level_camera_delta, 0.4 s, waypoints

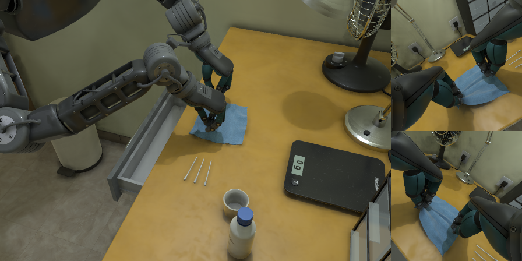R 31 610 641, -1 99 12, 100 1 -6, 0, tips 13 43 124, 21 49 125, 4 49 125, -12 47 122. L 52 609 747, -5 99 -10, -94 -1 35, 0, tips 15 -39 125, 22 -50 125, 3 -48 125, -13 -47 122. Base. Camera 1561, 0 71 70, 100 0 0

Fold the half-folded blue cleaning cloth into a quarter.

R529487494500500508500t503509497i499495498m500498499r500504500 L529487494502500507500t501484495i498509497m501503498r500500500 B500500500
